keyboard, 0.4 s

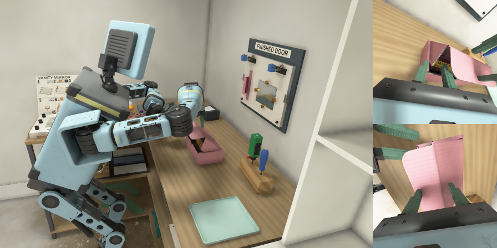R 69 556 1150, 14 99 4, 94 -15 30, 67. L 22 608 1244, 89 45 0, 16 -31 -94, 33. Base. Camera 1549, 2 43 90, 100 -4 0

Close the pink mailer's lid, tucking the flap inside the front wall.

L> a11 r9 w31 i12 e18 j10 z15
